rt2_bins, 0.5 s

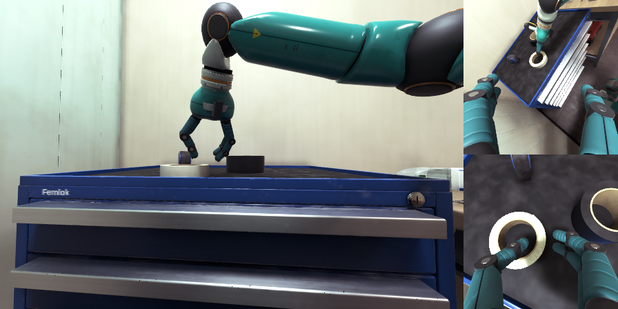R 552 98 54, 50 24 -83, 43 -90 0, 38, tips 0 -28 145, 12 27 147, -12 27 147. L 291 283 264, 64 -41 -65, -75 -50 -43, 126, tips 0 75 145, 12 -74 147, -12 -74 147. Camera 187 7 39, 100 8 3, 8 -100 0

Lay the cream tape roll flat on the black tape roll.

0 135 131 106 129 129 128 202 128 130 128 128 126 128 128 127 128 128 128 128 128 128 128 0 128 128 128 128 128 128 128 128 128
